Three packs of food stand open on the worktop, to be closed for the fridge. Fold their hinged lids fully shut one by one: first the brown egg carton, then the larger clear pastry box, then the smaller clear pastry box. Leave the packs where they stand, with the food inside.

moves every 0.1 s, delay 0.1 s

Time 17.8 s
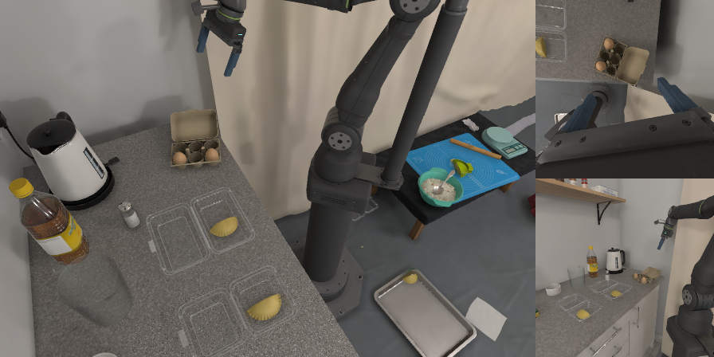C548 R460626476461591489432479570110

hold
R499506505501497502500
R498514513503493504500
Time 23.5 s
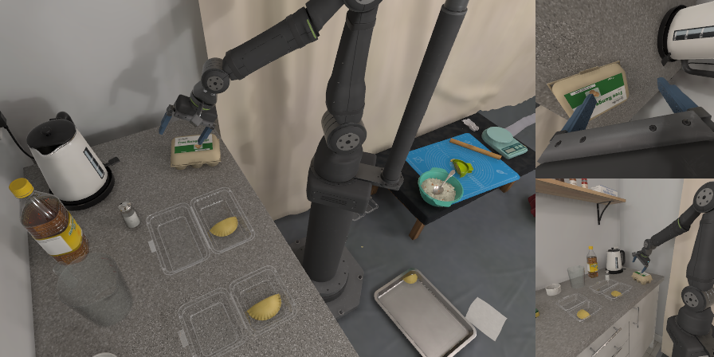C548 R433667442448584489420447471110

R493490445502463498500
R494494446502460500500
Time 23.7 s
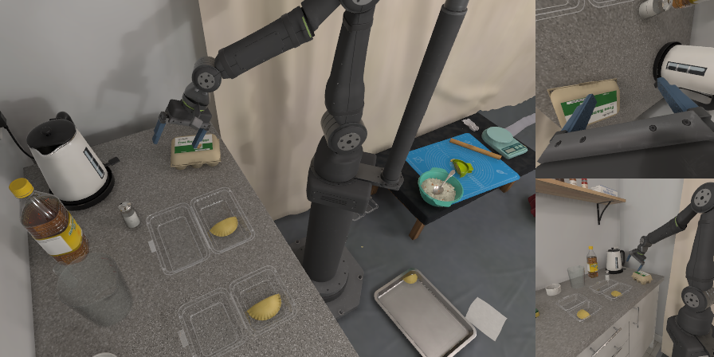C548 R431665430454586477430449450110

R495496448500460502500
R495497451498460504500
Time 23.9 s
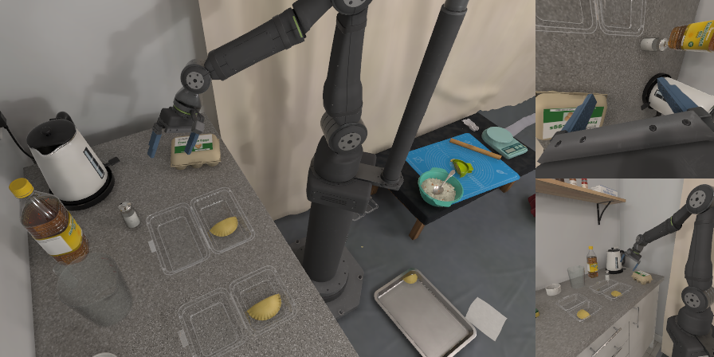C548 R430664419461586465449449431110

R495498453497460505500
R495500454496461507500
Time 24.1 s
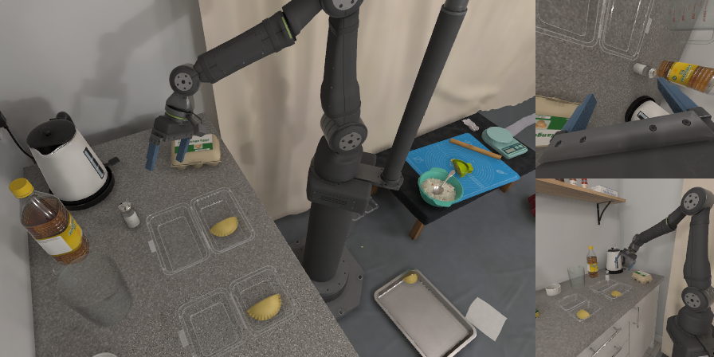C548 R429664409470584454472446420110

R496502452494461510500
R496503451492462512500
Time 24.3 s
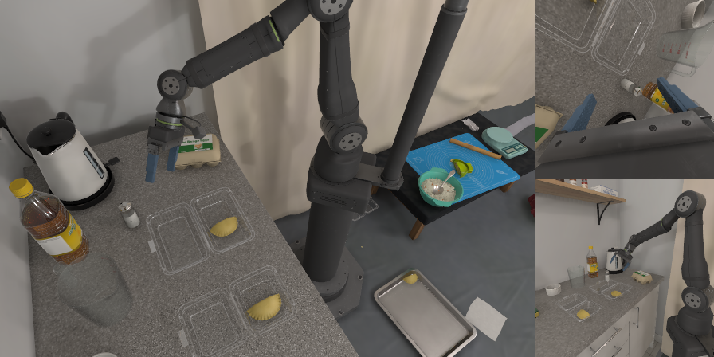C548 R428664399479580444500443418110

R496506450491463513500
R496512448489465514500
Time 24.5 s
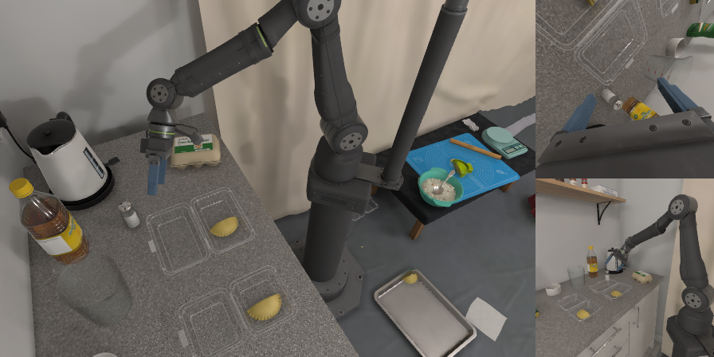C548 R427665388489575435527439425110

R496517448489469514500
R497519460491477511500
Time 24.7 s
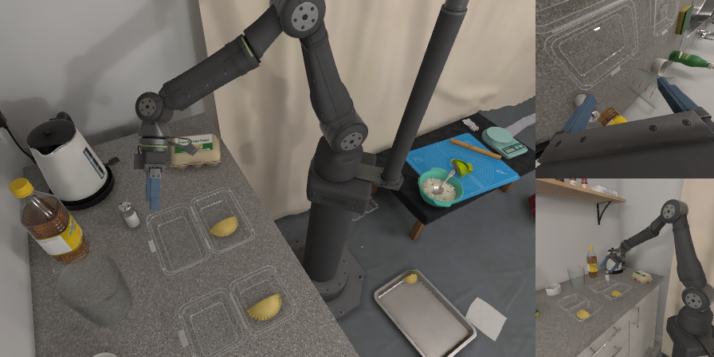C548 R427669377498569427549438439110

R499518474494486507500
R500511489496494503500
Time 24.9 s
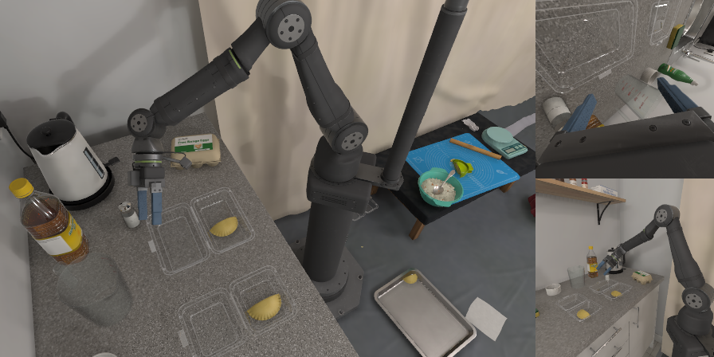C548 R426673371503565424560438449110

hold
R500500501
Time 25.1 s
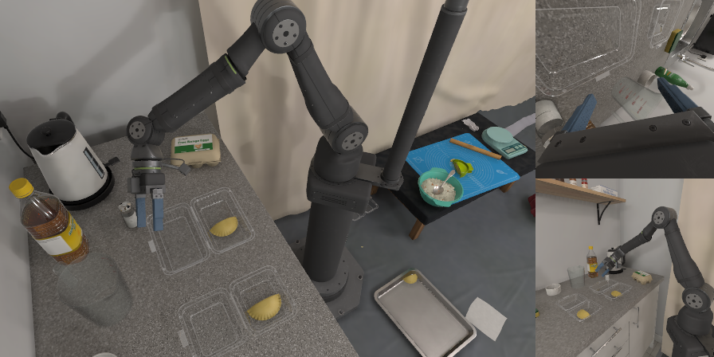C548 R426674370503564423561438451110

hold
hold
R501510495
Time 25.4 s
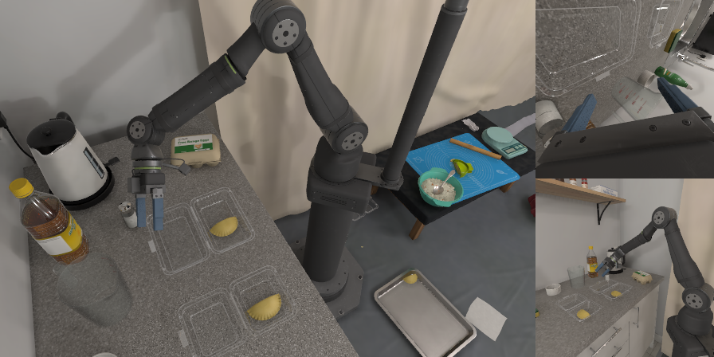C548 R426674370503564423561438451110

R502520490
R502525485
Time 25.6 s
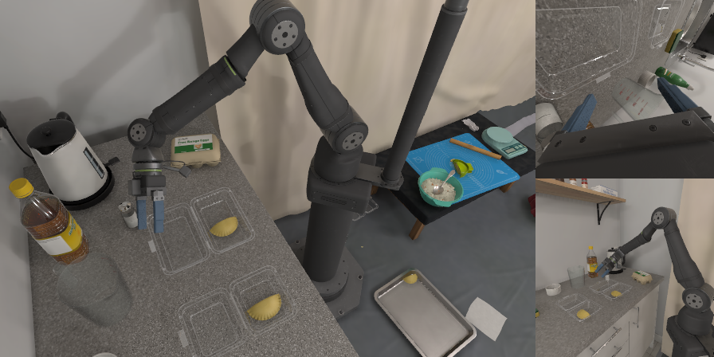C548 R427678368503564423561438450110

R502523483500501500500
R502517482
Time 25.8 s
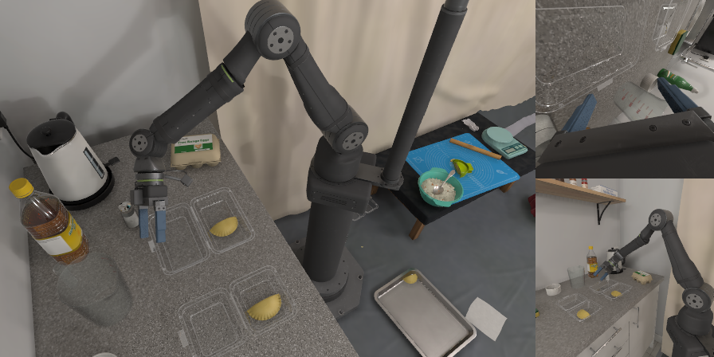C548 R427683364503564423560438450110

R504511484
R504498491499499497500
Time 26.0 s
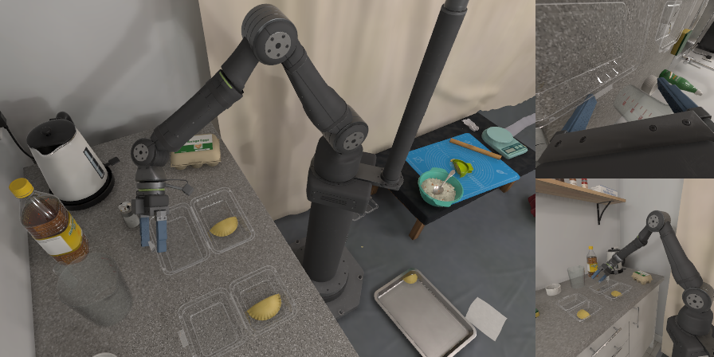C548 R428685360503564423560438450110

R502487498498497493500
R501478502496496489500
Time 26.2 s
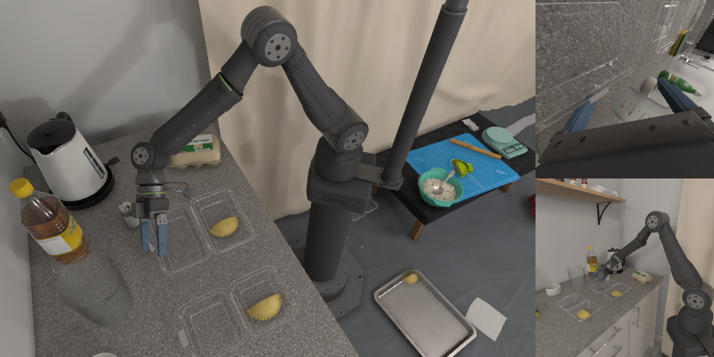C548 R429683360507563423558434452110

R501476503495496485500
R501475505494496484500
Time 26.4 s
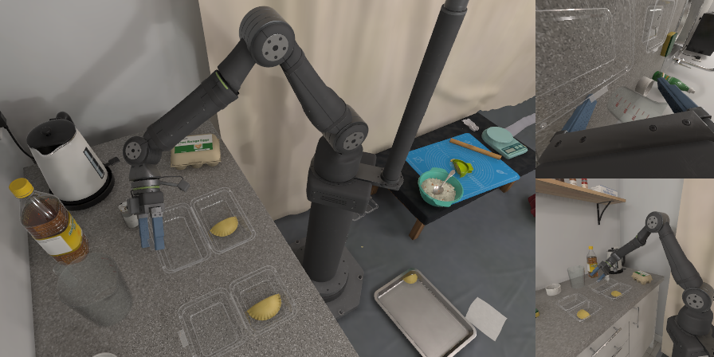C548 R429678360516559421552427456110

R502474506493496484500
R507470507494497488500
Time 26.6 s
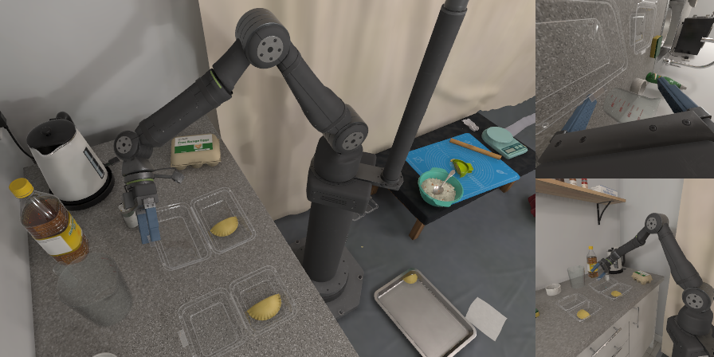C548 R429672362525552418544419461110

R512467508496498493500
R521464511497499500500
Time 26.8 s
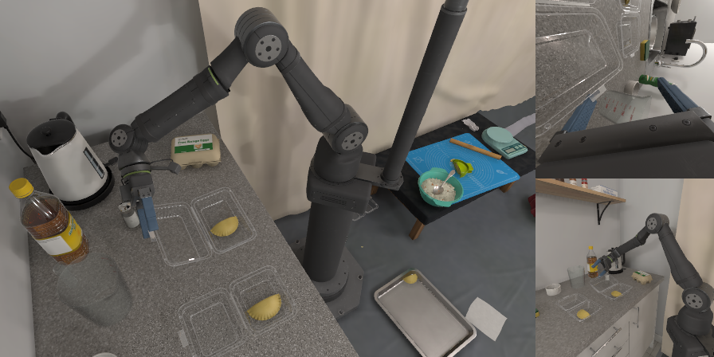C548 R432665363529548417540415465110

R527467514497499505500
R533470517496500509500
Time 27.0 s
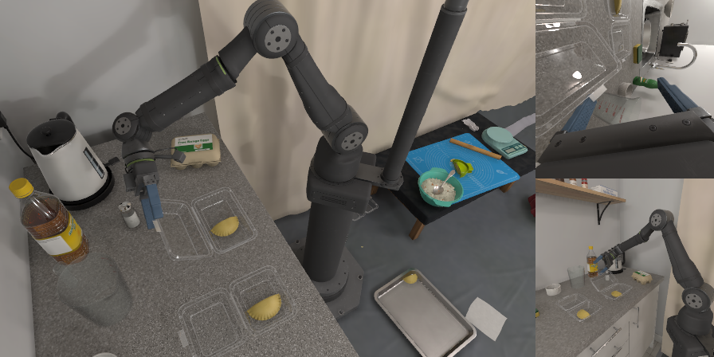C548 R437657366528547416543416467110

R537475519496500512500
R542481521497501515500
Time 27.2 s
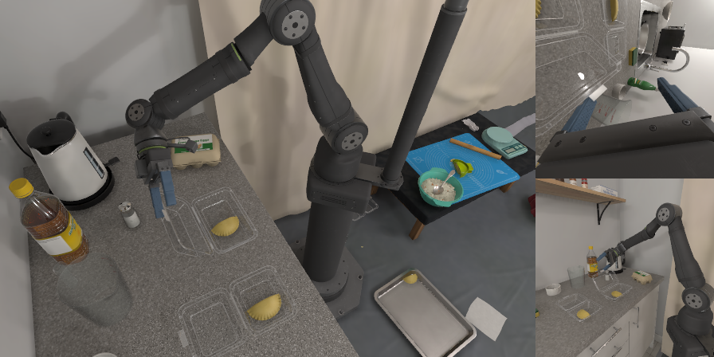C548 R445652370523547415550419469110

R544488521499503516500
R543496520504504513500
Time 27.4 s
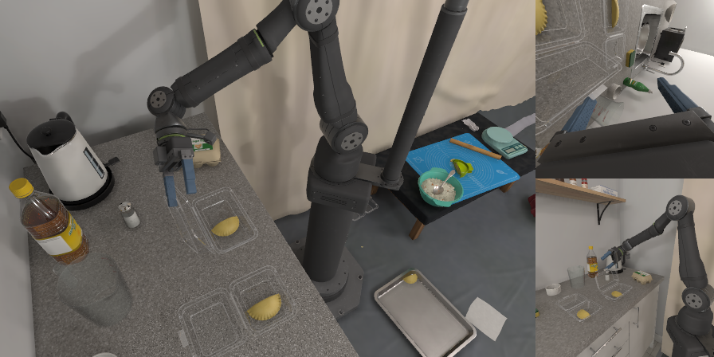C548 R455649375515548414558425469110

R543504520508505510500
R542514519511507507500
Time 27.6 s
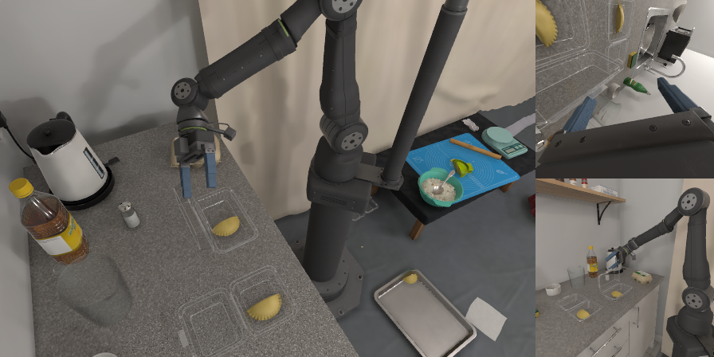C548 R464650379508554416563432462110

R540522518513508506500
R534526513514508506500
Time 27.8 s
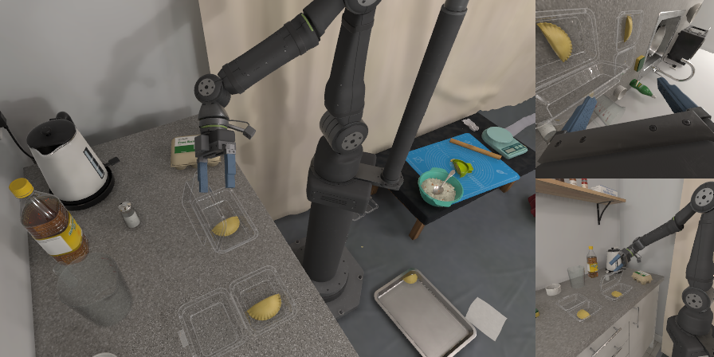C548 R473654383500561421563439452110

R525527506515508506500
R516526499515508506500
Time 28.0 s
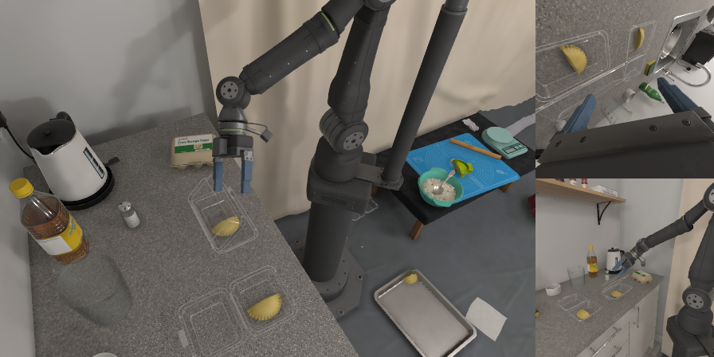C548 R479660385492570429562447442110

R510525494515509506500
R505525491515509506500
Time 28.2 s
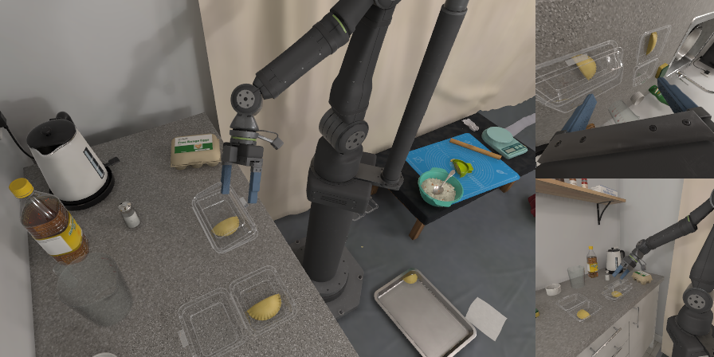C548 R481666384485577437560457433110

R501525490514508507500
R499524492511507506500
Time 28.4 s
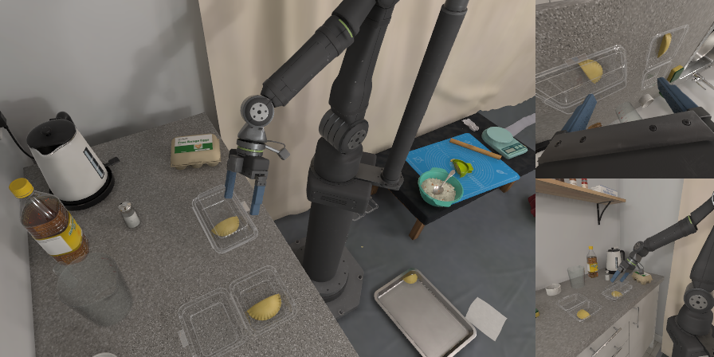C548 R481671381477582447558468425110

R499522495507505504500
R499518499
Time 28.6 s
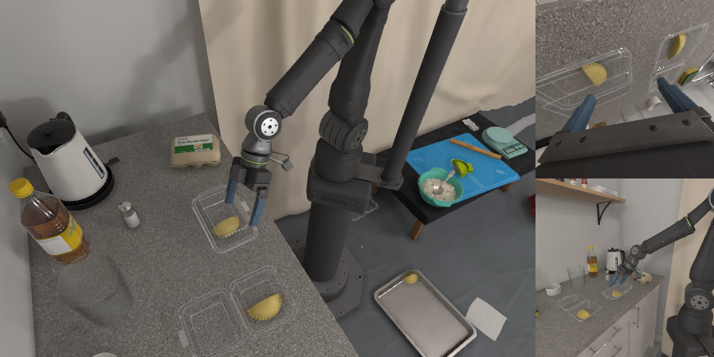C548 R481676380472584453556474421110

R500515501501501500500
R501513501
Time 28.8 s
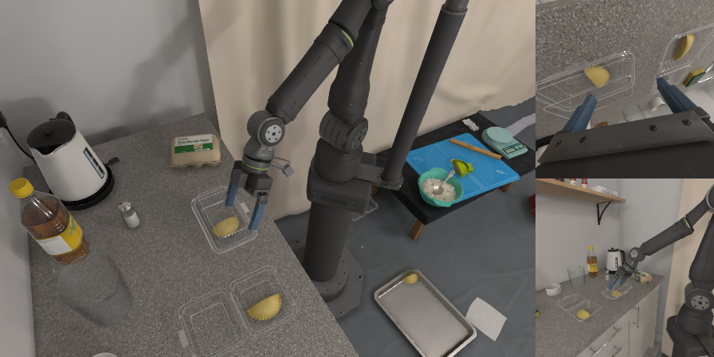C548 R481677380470584454556476421108

hold
hold
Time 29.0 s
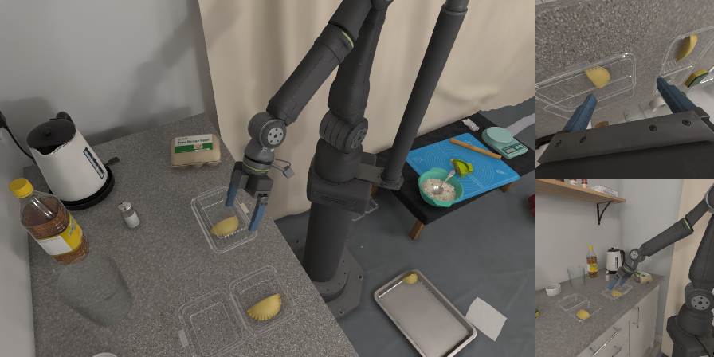C548 R480678381469584455556477420108

hold
hold
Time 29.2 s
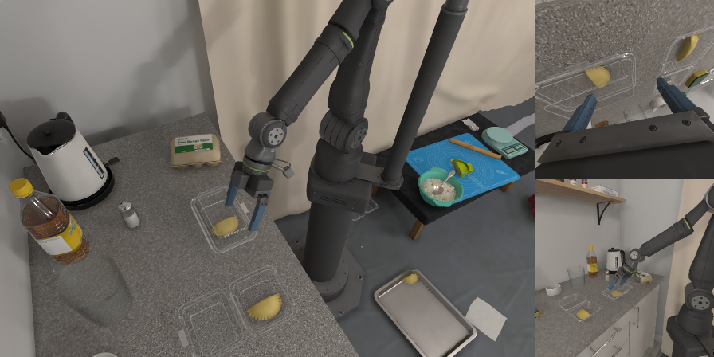C548 R480678381469584455556478420108

R502498499
R501488496
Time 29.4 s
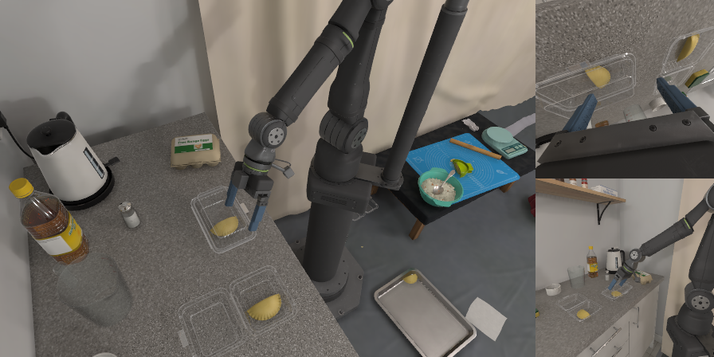C548 R481677381470584455556478420110

R492480482495498495500
R483478468494497493500
